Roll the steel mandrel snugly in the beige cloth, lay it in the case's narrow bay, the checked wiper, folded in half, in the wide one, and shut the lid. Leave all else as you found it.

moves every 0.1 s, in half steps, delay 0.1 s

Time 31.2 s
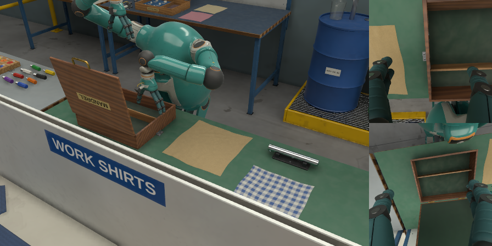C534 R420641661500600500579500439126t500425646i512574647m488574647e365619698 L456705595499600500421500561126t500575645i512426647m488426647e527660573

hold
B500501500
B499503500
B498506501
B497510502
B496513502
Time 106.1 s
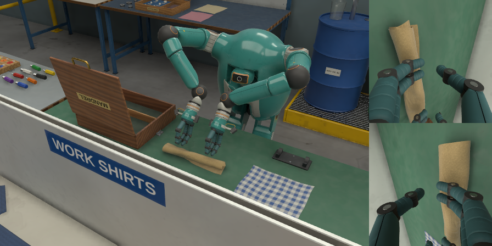C534 R492727555462573443541568561020t500481645i512518647m488518646e479634632 L522727537463573443459432439020t500519645i512482647m488482647e606648549

R500502500 L500502500
R500514500 L500514500
R500526500 L500524500
R500530500 L500528500
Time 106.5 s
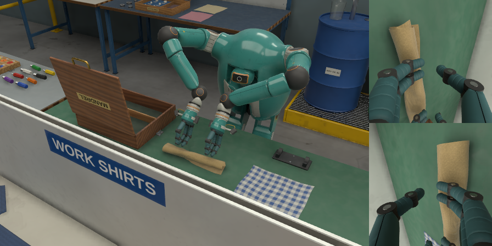C534 R492729556462573443541568561020t500481645i512518647m488518646e479635631 L522729537463573443459432439020t500519645i512482647m488482647e605649549

R499526498e504516489 L500524500
R500520500 L500522500
R500512500 L500514500
R500508500 L500510500
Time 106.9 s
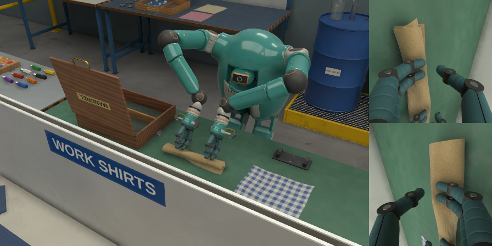C534 R492734556462573443541568561019t500481645i512517646m488517646e479639629 L522733537463573443459432439018t500519645i512484646m488484646e604653548

Rm500502501 Lm500497501
Ri500503501m500504502 Li500496501m500496501
Li500495502m500494502
R498504496500500500500i500504501m500505502 L498506496i500494502
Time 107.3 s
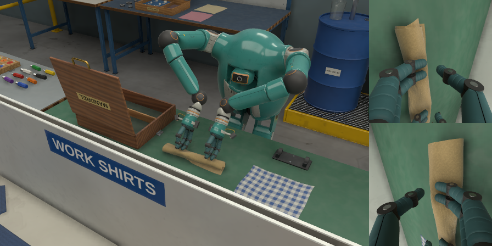C534 R492734555462573443541568561017t500481645i512516646m488515645e479639629 L522733537463573443459432439016t500519645i512486645m488486645e604653548

R488506484498500501500m500506502 L490506485499500503500i500493502m500493502e495500503
R479508470495500504500i500505501m500507502 L482506471495500504500i500493502m500492502
R474508466492500506500i500505502m500508503 L475506463494500505500i500492503m500492503
R472508465490500507500i500506502 L475508463492500506500m500492502
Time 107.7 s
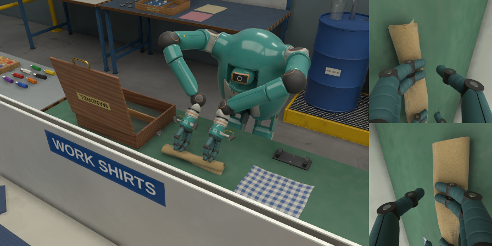C534 R490734551461571441539571559017t500481645i512515645m488515645e479641628 L519733533461571441461429441018t500519645i512484646m488484646e603653549

R470506466488500508500i500507503m500509503 L476506465488500508500i500492502m500492502
R473508467487500511500i500507502e505522488 L474510466486500509500m500492502
R473510467486500511500i500507502m500509502 L474512464485500510500
R471514467486500511500i500507502m500510502 L474514466483500511500
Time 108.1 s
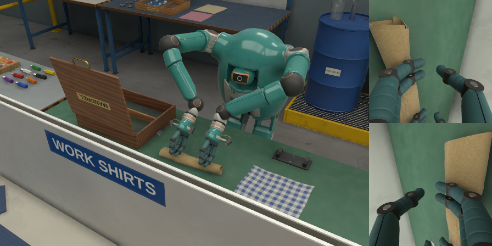C534 R485733544457562435535578552018t500481645i512516646m488516647e480645627 L514732525458563435465423447019t500519645i512482647m488483647e602656549

R469516468486502511500i500508502 L475514468483500511500m500492502e486526503
R474512470486500511500m500510502 L476514469486502511500i500494501e487524504
R483498479 L483514479490502507500e490522503
R490482494498500501500i500507501 L493514490m500493501
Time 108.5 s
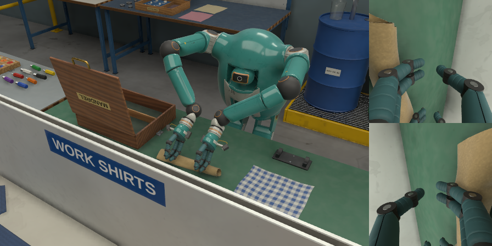C534 R480732537453553429529585544021t500481645i512519647m488519648e480650625 L510732518453553430470415456020t500519645i512482647m488481648e599660549

R504480513512500492500 L498514496
R518482529523500484500i500500499m500501499e503446514 L499514498496498502500
R531498541530500479500i500496499m500495498e505452511 L499514498m500494500
R530514543527500482500i500495499m500493498e503466510 L499514498i500496500m500495500
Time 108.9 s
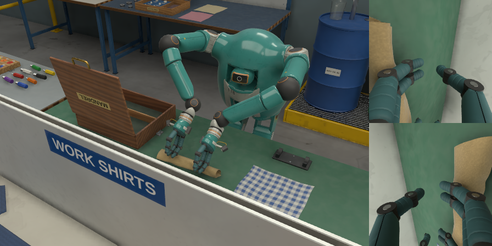C534 R483729541457564436536577553026t500481645i512523648m488525648e480644627 L509732517453552429471415457022t500519645i512480647m488480648e599661549

R518528529517500489500i500496499e501494502 L497516499i500497500
R506528508e502512495 L497516499i500497500m500495500
R500524500m500498500e500512496 Li500498500
L500516500
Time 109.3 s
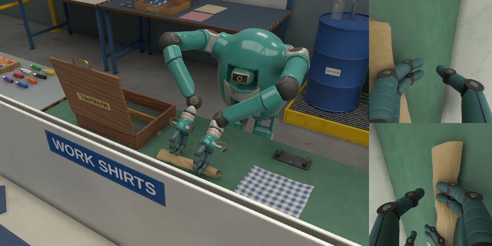C534 R486734546462573443540569560018t500481645i512516646m488516645e480641627 L509732517453552429471415457021t500519645i512480647m488481647e598661550

Rm500504502
Ri500505502m500506502 Li500498500m500495501
R496506495
R493508490i500506503m500507503 L496514495496500502500
R488508484i500507503m500508503 L492510488i500498501
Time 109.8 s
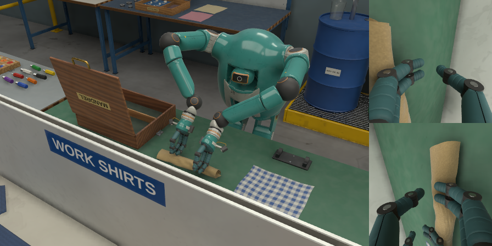C534 R486734547462573443540569561016t500481645i512514645m488514645e480641627 L509732517453552429471415457020t500519645i512481647m488482647e598661550

R487508482498500501500m500509503 L488496484
R485510483496500502500i500508503m500510503 L489482486500500500500
R486512485497500504500i500509503m500511503 L503476505514500491500i500501500
R487512486497500504500i500510503m500511504 L522482532527500482500i500502499m500502499e512446501
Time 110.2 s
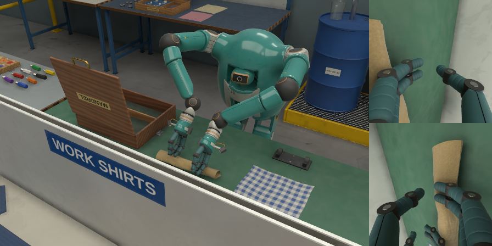C534 R484734543461572442540570559016t500481645i512514645m488514645e480643627 L507730514453552429471415457023t500519645i512480647m488478647e598661550

R487512486i500511503m500512504 L532498547532500480500m500504499
R487512486496500502500i500511503 L531514545528500480500
R488514488495500504500i500511502m500511502 L518530529516500488500i500501500m500503500
R488512488494500505500m500511502 L504530507
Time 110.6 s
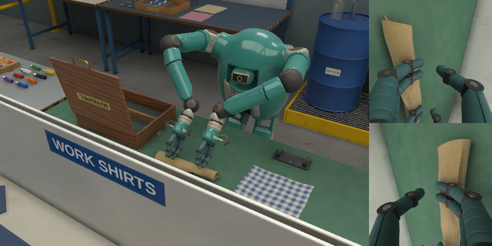C534 R482733539460569440539572558018t500481645i512516647m488517647e481644626 L513730523461571441461430441021t500519645i512481646m488480647e600652550

R488512488494500505500 L495524494
R488510488494500505500 L491510486
R489496492495500504500 L490506485498500501500
R491482495500500500500e503484501 L488504484i500498501m500498501
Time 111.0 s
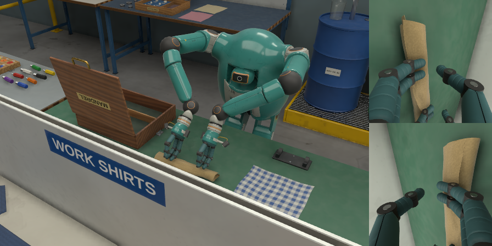C534 R480732537458565437536576554021t500481645i512519647m488519647e481646625 L513733523462573443460431439018t500519645i512484646m488484646e599655550

R499478503512500492500i500505501m500506501e510466502 L488504484498500501500i500497501m500497501
R508478512523500484500i500496499m500497499 L490504485497500504500i500496501m500496501
R512480521532502480500i500493498m500493498 Li500495501m500495501
R513484522539502474500i500493498m500492498 L498506496i500495501m500495501
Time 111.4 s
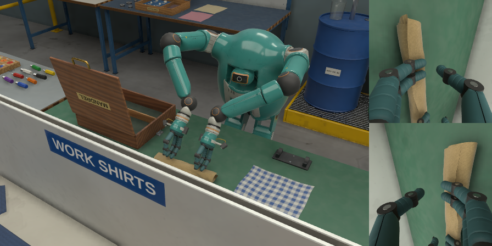C534 R480728538462572443540569560028t500481645i512526648m488526649e482640627 L510733519461571441460430441017t500519645i512484646m488485646e598656550

R511488514541500471500 Lm500494502
R507494505541500471500 L499508498i500494502
R505502502541500471500
R506502499541500471500i500499500 Lm500494502
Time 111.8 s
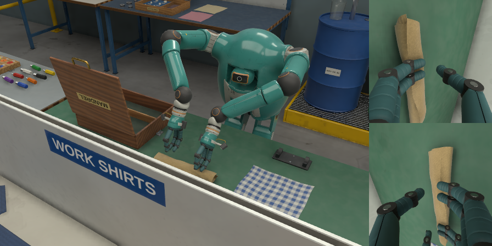C534 R483726541477591466551541576021t500481645i512519646m488519647e482639627 L510733519461571441461429441018t500519645i512483646m488483646e599656550

R506502499538500473500
R504502500530498479500 Li500494502
R503502501518498487500 Lm500494502
hold
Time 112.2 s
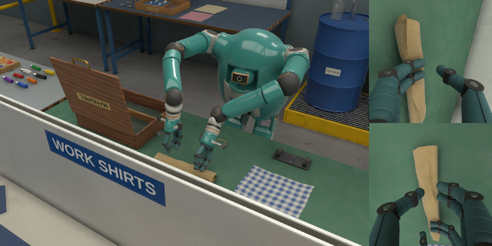C534 R484726542495600492555509583020t500481645i512518646m488519647e488652619 L510733519461571441461430441019t500519645i512483646m488483646e599656550

Lm500493502
Li500493502
hold
Lm500493502
R498502496
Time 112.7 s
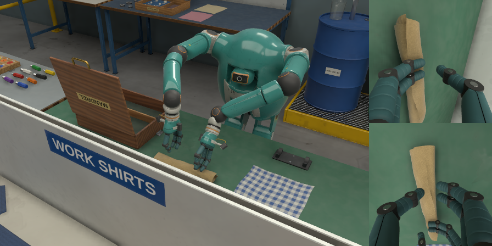C534 R485726542497600495555506583020t500481645i512518646m488519647e489654618 L510733519461571441461429441019t500519645i512483646m488483646e599656550

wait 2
R497502499 Li500493502m500492502
hold
Li500492502
L502510504
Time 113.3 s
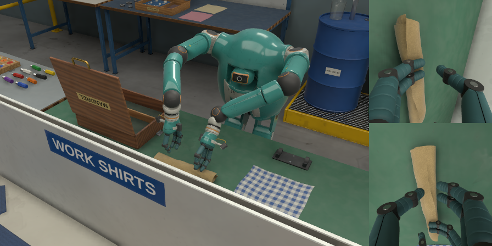C534 R484726542497600495555506583020t500481645i512518646m488519647e490654618 L510733519461571441461429441019t500519645i512483646m488483646e599656550

L506510508501500497500
L508510512503500496500e498494501
L511510513504500498500e500492500
L511510514504500498500i500493502m500493502e504496498
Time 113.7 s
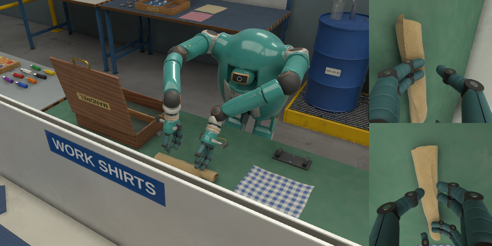C534 R484726542497600495555506583020t500481645i512518646m488519647e489654618 L511733521462572442460431440020t500519645i512482647m488482647e599655550

L511508514
L511508514
L511508514
L511508514i500494502
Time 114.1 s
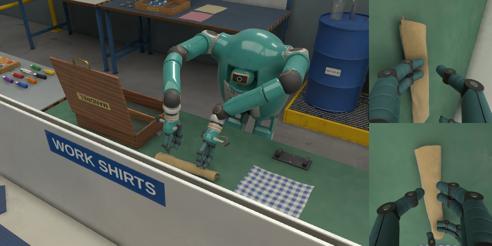C534 R484726542497600495555506583020t500481645i512518646m488519647e489654618 L513733524462573443459432439021t500519645i512481647m488480647e600654550

L513508514m500495502
L510506511i500495502m500499501
Li500502499m500505499
Li500505498m500506498
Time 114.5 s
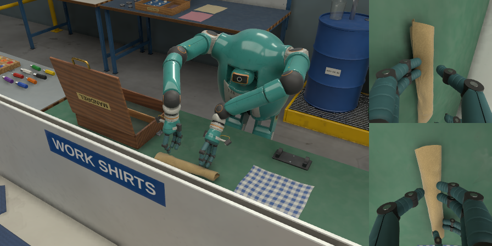C534 R484726541497600495555506583020t500481645i512518646m488519647e489654618 L516734527462573443459432439026t500519645i512476649m488476649e601654549

Li500506498m500505498
L500502500
hold
L500502500
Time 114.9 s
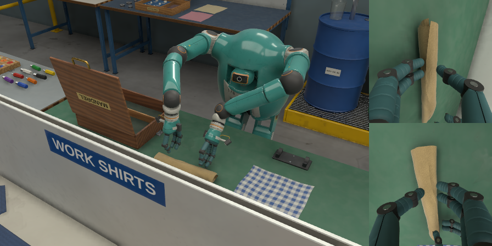C534 R484726542497600495555506583020t500481645i512518646m488519647e489654618 L515734527462573443459432439021t500519645i512481647m488481647e601654549

L500502500
L500504500
hold
hold
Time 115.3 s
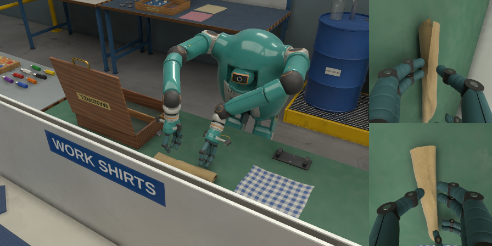C534 R484726542497600495555506583020t500481645i512518646m488519647e489654618 L516734527462573443459432439020t500519645i512482647m488481647e601654549

L500500500
Rt500495500i500504500m500504500 L500498500t500504500i500496500m500496500
R497502499t500487500i500513500m500512500 L500486500t500513500i500488500m500488500
R496502497498500501500t500479500i500521500m500520500 L500472500502500499500t500521500i500480500m500480500
R495504498t500479500i500522500m500522500 L499464498505500497500t500522500i500478500m500478500
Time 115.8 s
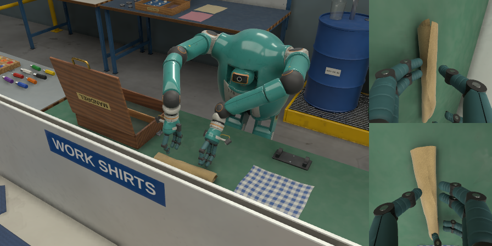C534 R484726541497600495555506583034t500473646i512525646m488525647e489654618 L515732527462573443459432439034t500526646i512475647m488475647e601653549

R495504498498500501500 L497464495510498493500
R495504498498500501500 L493478490519498484500e487474511
R495502498499500503500t500497500 L489492487530500479500e475486512
R493504499499500503500 L487500486535500476500
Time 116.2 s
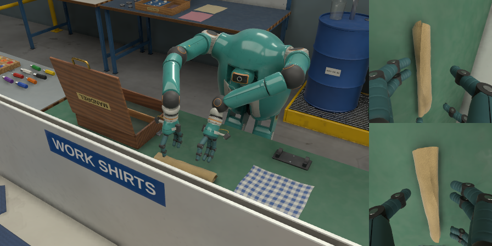C534 R483726541496600494555508583070t500456646i512543646m488543647e489654618 L515727526469582451455442432070t500544646i512457647m488457647e601648550

R495506498498500501500 L487502486537500475500
R495504498 L487502486537500475500
R495502498498500501500 L485502487537500475500
R495504498496500502500 L488502488532500478500
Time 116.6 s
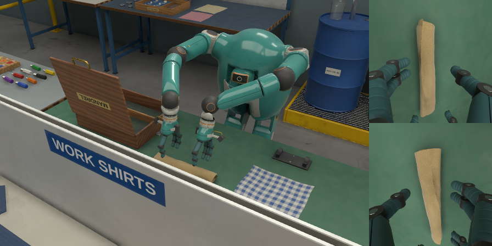C534 R482727540495600493555509583071t500455646i512543646m488544647e489655618 L512727523485596476447471420071t500545645i512456647m488456647e593651553

R493502499 L491502491525500483500
L496502495514500491500
hold
L503500496500500500500
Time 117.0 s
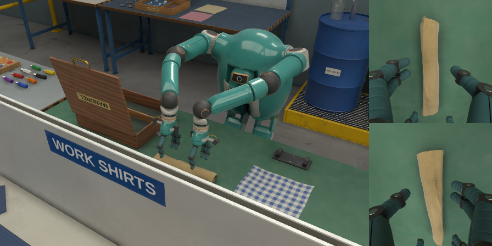C534 R481728540494599491555511583071t500455646i512543646m488544647e488654619 L511728523495599491445490417071t500545645i512456647m488456647e581659559

hold
hold
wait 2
L499498498
hold
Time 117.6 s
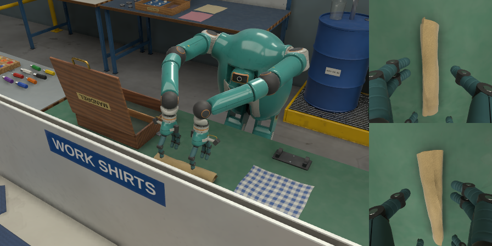C534 R481728540494599491555511583071t500455646i512543646m488544647e488654619 L511728522494599491445490417071t500545645i512456647m488456647e581659559

R501500502 L498498501
hold
hold
hold
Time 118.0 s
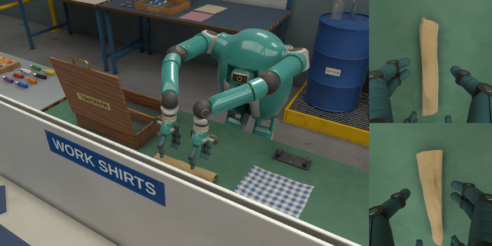C534 R481728540494599491555511583071t500455646i512543646m488544647e488654619 L511727522494599491445490417071t500545645i512456647m488456647e581659559

R500516500 L500516500
R500532500 L500532500
R500544500 L502544499
R499542498 L502542499
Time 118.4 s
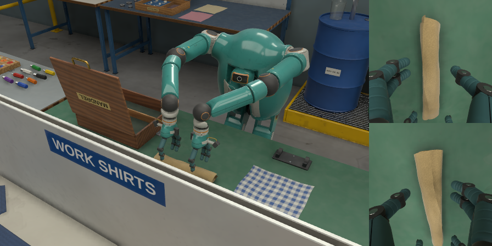C534 R481732541494599491555510583071t500455646i512543646m488544647e488656619 L511732522495599491445490417071t500545645i512456647m488456647e581661560

R503540501 L503540501
R505532506 L503532505
R509518514 L504520507
R511508519 L506508508
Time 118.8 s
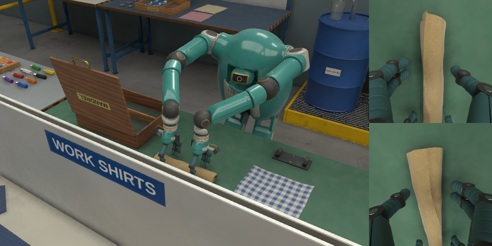C534 R481740541494599491555510583071t500455646i512543646m488544647e488661618 L511739523495599491445490417071t500545645i512456647m488456647e580666559

R512498516 L507500510
R511496514 L508494512
R511490513 L508490512
R509486514 L509486514
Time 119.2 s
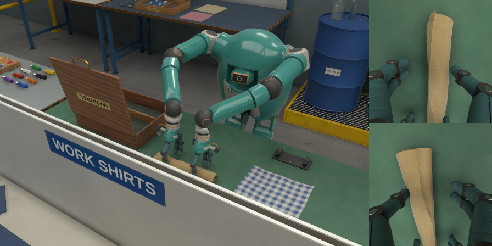C534 R484739545494599491555511583072t500455646i512543646m488544647e485657621 L513739525494599491445489417071t500545645i512456647m488456647e583664558

R509488514 L510488515
R510492515 L511492514
R512496516 L512496516
R513498518 L511496519
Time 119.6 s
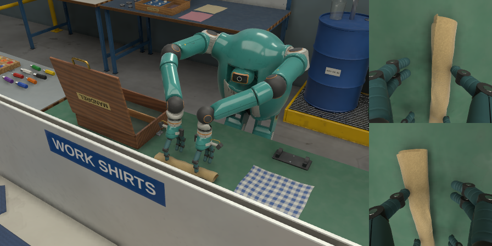C534 R486737548494599491555511583072t500454646i512543646m488544647e482653623 L515737528494599491445489417071t500545645i512456647m488456647e587661555

R513498518 L511498519
R513498518 L513498518
R511500519 L512498516
R511500519t500502500 L512498516
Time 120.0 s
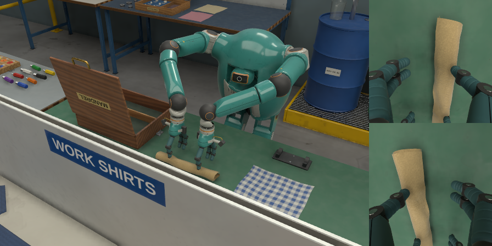C534 R489736552494599491555511583072t500454646i512543646m488544647e480650625 L518736532494599491445489417071t500545645i512456647m488456647e591658553

R512500516 L512500516
R512502516 L511502517
R510502515 L510502515
R510504515 L510502515
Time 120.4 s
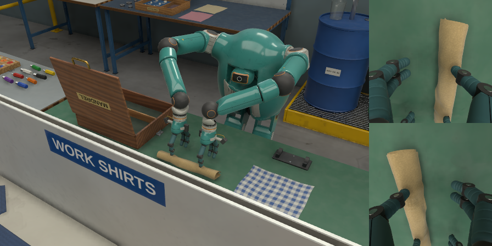C534 R491736556494599491555511583072t500454646i512543646m488544647e479647627 L520736536494599491445489417072t500545645i512456647m488456647e594657552

hold
Rt500503500 L502502504
R500502500
hold
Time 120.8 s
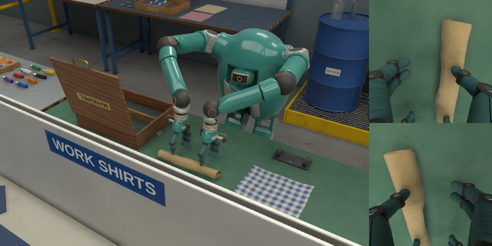C534 R492737557494599491555511583072t500455645i512543646m488544647e478646628 L521736538494599491445489417072t500546645i512456647m488456647e595656552

hold
hold
Rt500501500 Lt500499500
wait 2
Rt500500499
Rt500499500
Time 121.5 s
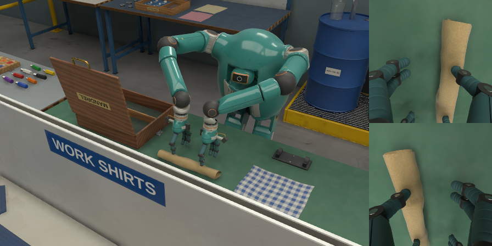C534 R492737557494599491555511583070t500456645i512543646m488544647e478646628 L521736537494599491445489417072t500545645i512456647m488456647e595656551

hold
hold
R500496500 L500496500
R500488500 L500490500
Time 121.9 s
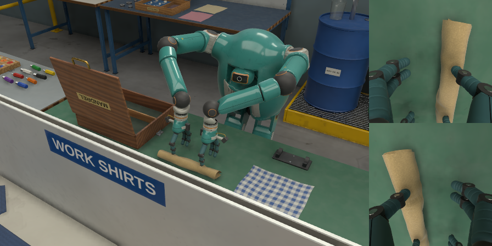C534 R492737557494599491555510583071t500455645i512543646m488544647e478646628 L521736537494599491445489417072t500546645i512456647m488456647e595656551

R499480498e504484500 L499482498
R497476495 L498476496
R492478484502500499500 L491478486502500499500
R485482469504500498500 L482480473504500498500
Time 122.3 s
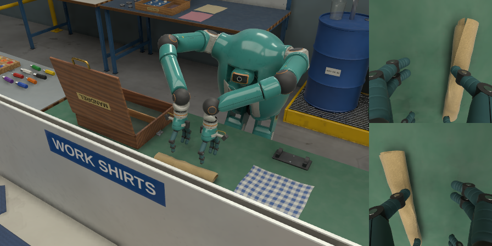C534 R492733556494599491555510583071t500455645i512543646m488544647e479644628 L521732537494599491445490417071t500545645i512456647m488456647e595654551

R483488461505500497500 L476486465506500495500
R482490458507500496500 L473488462506500495500
R483490461505500496500 L475490468505500497500
R487492469505500496500 L482492471504500498500
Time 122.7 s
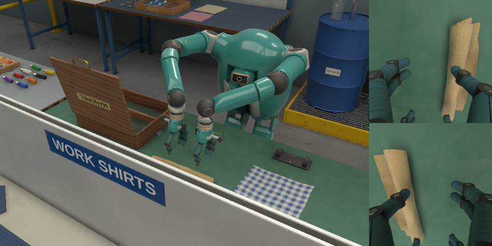C534 R488730548497600496555505583071t500455645i512543646m488544647e483648623 L516729530497600496445495417071t500545645i512456647m488456647e588657555

R490494480 L489496481
L495498494
hold
hold
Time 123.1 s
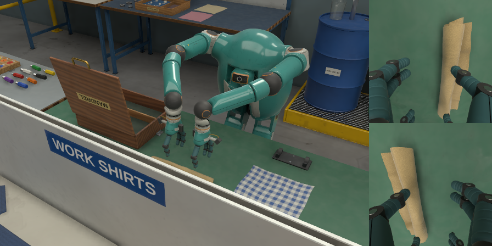C534 R487729545498600497555503583071t500455645i512543646m488544647e487653619 L514728527498600497445497417071t500545645i512456647m488456647e583659558

R504492509491500509500t500502500i500498500m500499500 L508494507489500505500t500498500i500501500m500502500
R511486519480500514500t500510500i500490500m500490500 L515486517481500511500t500490500i500510500m500510500
R516478528473500518500t500512500i500488500m500488500 L524480526475500517500t500488500i500512500m500512500
R518478533470500521500t500512500i500488500m500488500 L528480531470500521500t500488500i500512500m500512500e569436477
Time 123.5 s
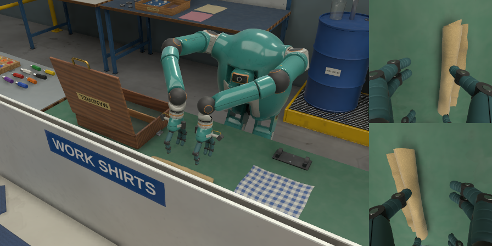C534 R488727547491599488555515582062t500460645i512539646m488539647e483646623 L516726528493599487445485418062t500540646i512461647m488461647e589655554

R518484531467500523500t500512500i500488500m500488500 L526486530467500523500t500488500i500512500m500512500
R517494525465500524500t500512500i500488500m500487500 L522494527467500523500t500488500i500512500m500512500
R516506523465500524500t500512500i500488500m500487500e511456514 L519508524467500523500t500488500i500513500m500512500
R513504518465498524500t500504499i500497499m500496499e504482507 L515506522465500524500t500495499i500504499m500504499
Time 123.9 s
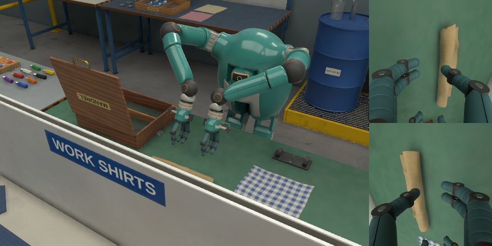C534 R491724553475590464550544575033t500475646i512525647m488525647e482631631 L520724534477590463450457425033t500525646i512475647m488475647e602643551

R511504514467500523500t500514495i500490497m500489496e496502502 L512504521467500523500t500486495i500511496m500511496
R510502511469500519500t500503499i500498499m500497499e495510498 L509504518472500520500t500496499i500504499m500504499
R509500505479500512500t500512497i500491498m500490498e498508496 L503502512480500514500t500488496i500510497m500510497
R504502503491500504500t500496503i500501502m500502502 Lt500504503i500498502m500498502
